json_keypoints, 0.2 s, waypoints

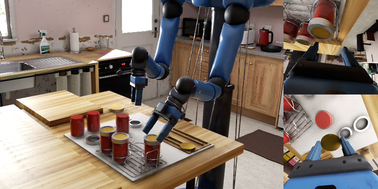R 527 8 157, 14 8 -99, -41 -90 -13, 63. L 704 325 151, 68 -6 -73, 10 100 0, 77. Base. Camera 1486 1175 669, -62 -73 -30, -76 64 1
{"right": {"points": [509.8, -1.5, 275.3, 544.2, 45.2, 162.3, 510.2, -30.1, 151.6]}, "left": {"points": [623.1, 332.4, 238.8, 708.8, 372.9, 150.8, 699.4, 276.5, 150.5]}, "base": [0.0, 0.0, 0.000]}

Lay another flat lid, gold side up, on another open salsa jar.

{"right": {"points": [507.9, -0.6, 276.2, 541.8, 44.7, 163.0, 509.1, -27.9, 152.6]}, "left": {"points": [621.2, 333.3, 239.5, 707.1, 373.7, 151.6, 697.7, 277.3, 151.4]}, "base": [6.3, -3.0, 0.007]}
